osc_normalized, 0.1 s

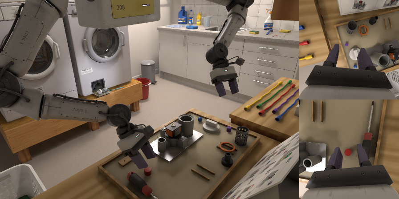R 342 -211 83, 54 15 -83, 25 -97 -1, 42. L 388 231 191, 55 -25 -80, -42 -91 0, 52. Base. Camera 761 -579 570, -65 62 -43, 70 71 -4

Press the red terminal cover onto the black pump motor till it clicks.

[-0.013, 0.013, -0.030, 0.001, -0.023, 0.018, 0.11, 0.000, 0.000, 0.000, 0.000, 0.000, 0.000, -0.11, 0.000, 0.000, 0.000]
